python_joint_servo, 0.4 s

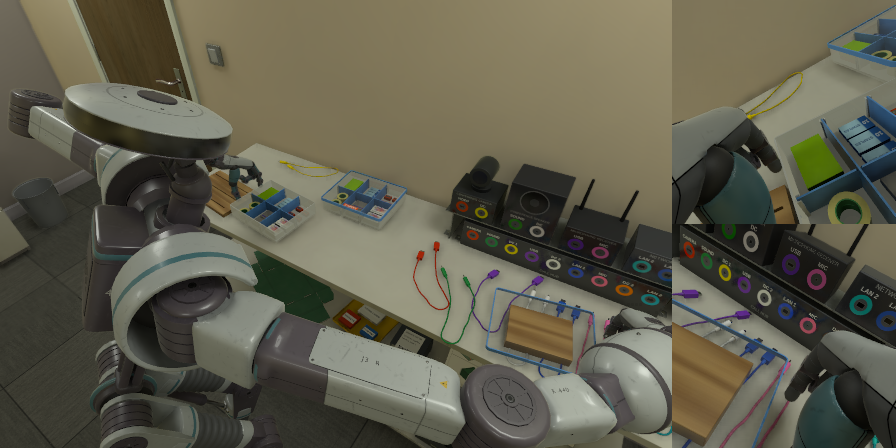R joints 107 48 -86 46 123 -62 -52, 900 -480 68, -9 12 -99, 75 66 1, 45, tips 22 13 153, 21 103 155, 9 55 93. L joints 100 127 -104 132 52 -27 53, 346 598 55, 7 -13 -99, -92 -39 -2, 57, tips 20 -5 153, 21 -111 155, 8 -54 93. Torso joints 431. Base. Camera 119 -690 943, 31 69 -65, 89 -44 -5
right.servo_j([1.861, 0.842, -1.497, 0.800, 2.143, -1.090, -0.911])
right.gripper.move(0.045)
right.move_thumb(0.022, 0.013, 0.153)
right.move_index(0.021, 0.103, 0.155)
right.move_middle(0.009, 0.055, 0.093)
left.servo_j([1.741, 2.208, -1.810, 2.309, 0.904, -0.475, 0.925])
left.gripper.move(0.057)
left.move_thumb(0.020, -0.005, 0.153)
left.move_index(0.021, -0.111, 0.155)
left.move_middle(0.008, -0.054, 0.093)
torso.move(0.431)
base.move(0.000, 0.000, 0.000)

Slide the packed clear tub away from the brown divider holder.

right.servo_j([1.860, 0.842, -1.497, 0.799, 2.143, -1.091, -0.911])
right.gripper.move(0.046)
right.move_thumb(0.021, 0.013, 0.153)
left.servo_j([1.770, 2.200, -1.825, 2.336, 0.861, -0.512, 0.969])
left.move_thumb(0.022, -0.005, 0.153)
left.move_index(0.021, -0.111, 0.154)
